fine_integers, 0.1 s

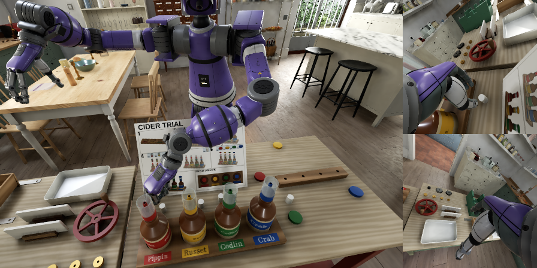R 516 -395 410, 0 0 -100, 100 -6 0, 96, tips 15 -12 123, 21 106 124, 4 106 125, -13 107 122. L 585 1 97, 0 1 -100, -87 49 0, 34, tips 15 -22 124, 23 -71 126, 6 -71 125, -10 -40 66. Base. Camera 871 262 643, -74 -26 -62, -30 95 -4
51631,-39504,40968,22815,21571,-43,9600,1497,-1204,12306,2111,10565,12424,397,10634,12532,-1253,10670,12162,58500,145,9710,-15909,27069,102,3394,1483,-2219,12448,2328,-7088,12554,603,-7137,12500,-990,-4040,6622,0,0,0

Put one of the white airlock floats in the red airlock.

51631,-39517,40928,22817,21575,-45,9600,1492,-1200,12307,2112,10562,12425,393,10631,12533,-1256,10666,12164,58597,-145,7575,-15294,27439,2,3432,1494,-2192,12453,2327,-7106,12558,602,-7153,12505,-991,-4057,6561,-4,3,0
